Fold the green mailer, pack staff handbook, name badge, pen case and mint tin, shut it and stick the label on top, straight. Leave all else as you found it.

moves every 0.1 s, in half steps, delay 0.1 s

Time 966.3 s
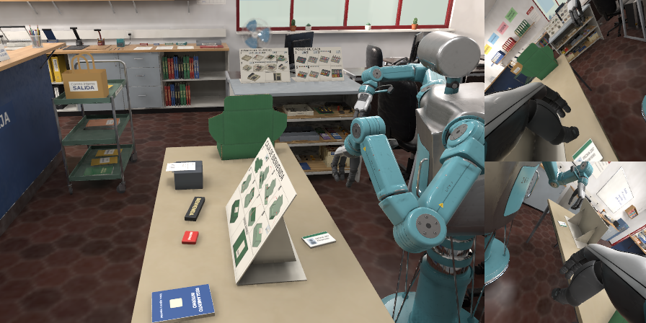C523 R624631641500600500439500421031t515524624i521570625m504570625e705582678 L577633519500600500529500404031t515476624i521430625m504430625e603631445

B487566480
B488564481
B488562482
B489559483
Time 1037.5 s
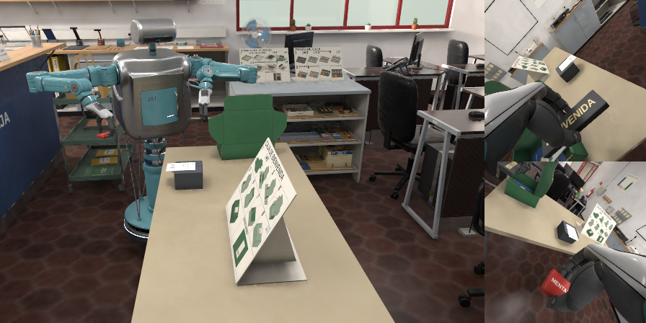C523 R356640657500600500586500450040t515508624i521563626m504563626e271593702 L455640710500600500491500600035t515484625i522435626m504434626e511601780

B511565467
B512567466
B512568465
B512569464
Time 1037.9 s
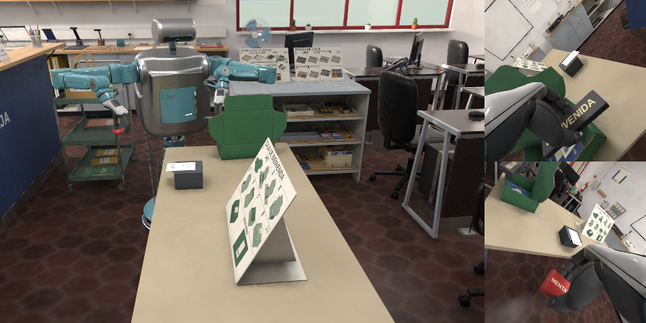C523 R370640669500600500581500442040t515508624i521563626m504563626e290593722 L474640712500600500501500600035t515484625i522435626m504434626e536601776

Li499508498 B512569465
B512568466
B511565467
B510561468
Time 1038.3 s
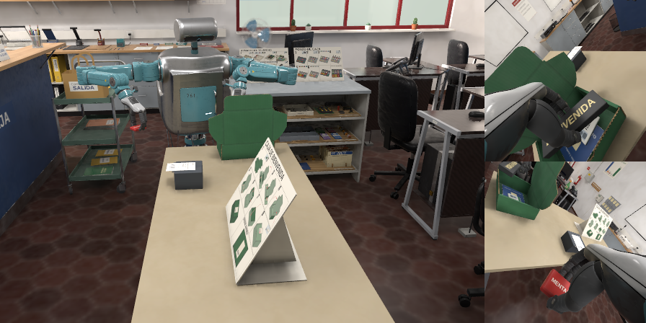C523 R386640680500600500574500433040t515508624i521563626m504563626e312593742 L494640711500600500512500599035t515484625i521435626m504434626e562601769

B510557470
B509553473
B508547476
B506540480
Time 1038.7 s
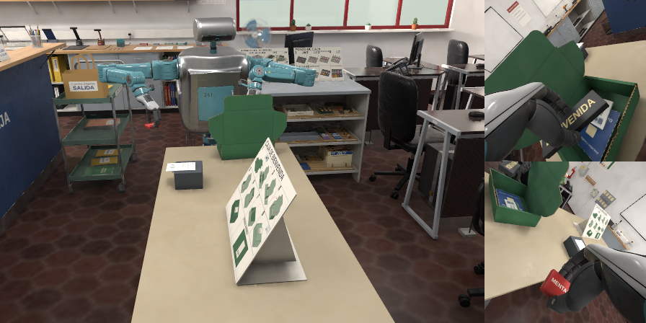C523 R400640688500600500568500427040t515508624i521563626m504563626e332593756 L510640709500600500521500598035t515484625i521435626m504434626e583601760

B505533483
Rt499514499 B504526487
B503518491
B501510495
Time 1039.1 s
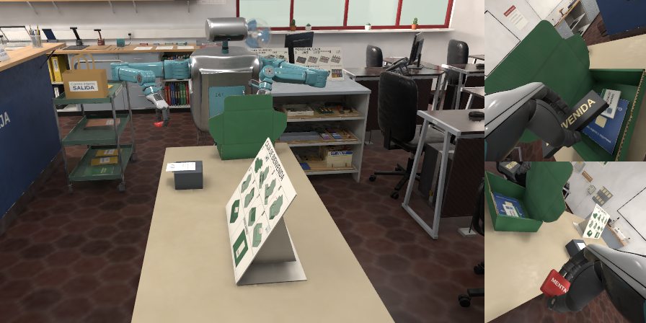C523 R408640692500600500564500423040t515508624i521563626m504563626e344593764 L520640708500600500526500597035t515484625i521435626m504434626e596601754

hold
hold
hold
hold
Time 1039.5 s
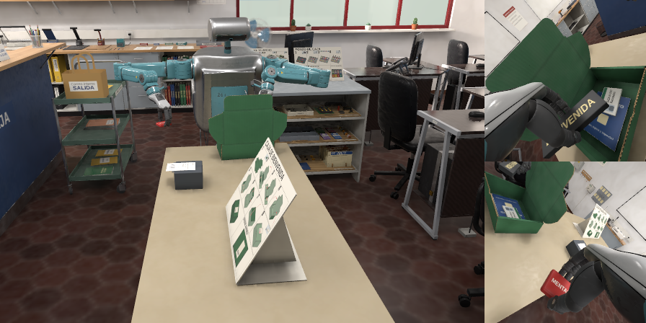C523 R410640693500600500563500423040t514508624i521563626m504563626e346593765 L521640707500600500527500596035t515484625i521435626m504434626e598601754

hold
hold
L465506504500484500500
Rt502514499 L432514509500470500500
L413520510500464500500
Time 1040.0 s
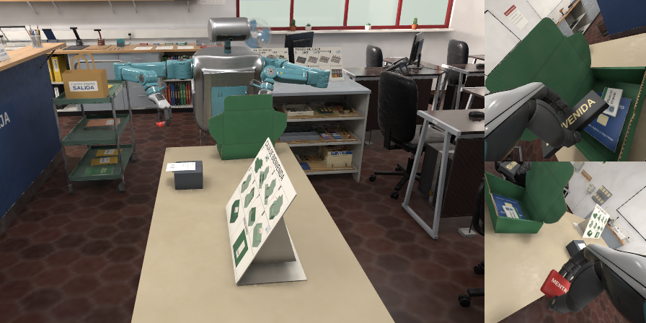C523 R410640693500600500563500423040t514508624i521563626m504563626e346593765 L519641708500600500523500597035t515484625i521435626m504434626e596601751

L412520509500462500500
L415524505500462500500e385508429
L420528497499466498500e391490442
L447542472499474498500e425498466
